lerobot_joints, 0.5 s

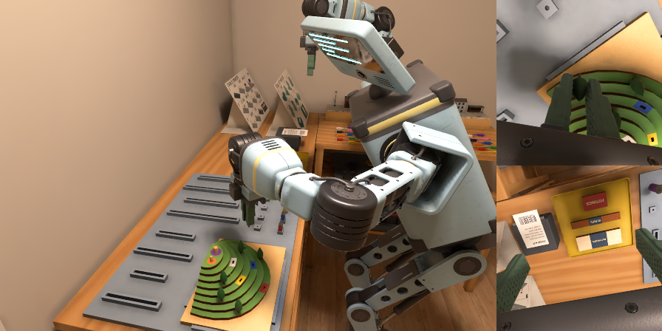R joints 26 142 42 105 149 -98 42, 352 -251 395, 0 0 -100, 0 100 0, 110. L joints 136 63 -99 114 98 -91 90, 465 320 107, 0 0 -100, -64 77 0, 15. Torso joints 354. Base. Camera 288 1016 635, 21 -86 -46, -97 -23 -2
{"right_j1.pos": 26.1, "right_j2.pos": 141.9, "right_j3.pos": 41.8, "right_j4.pos": 104.9, "right_j5.pos": 148.9, "right_j6.pos": -97.8, "right_j7.pos": 42.2, "right_grip.pos": 100, "left_j1.pos": 135.5, "left_j2.pos": 63.4, "left_j3.pos": -99.1, "left_j4.pos": 113.8, "left_j5.pos": 97.7, "left_j6.pos": -90.9, "left_j7.pos": 89.9, "left_grip.pos": 13, "t1.pos": 353.6, "forward.pos": 0.0, "left.pos": 0.0, "turn_left.pos": 0.0}

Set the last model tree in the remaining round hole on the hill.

{"right_j1.pos": 26.0, "right_j2.pos": 141.9, "right_j3.pos": 41.7, "right_j4.pos": 105.1, "right_j5.pos": 148.8, "right_j6.pos": -97.6, "right_j7.pos": 42.3, "right_grip.pos": 100, "left_j1.pos": 133.8, "left_j2.pos": 68.5, "left_j3.pos": -101.6, "left_j4.pos": 112.0, "left_j5.pos": 94.6, "left_j6.pos": -88.8, "left_j7.pos": 82.9, "left_grip.pos": 10, "t1.pos": 354.7, "forward.pos": 0.1, "left.pos": 0.1, "turn_left.pos": 0.0}
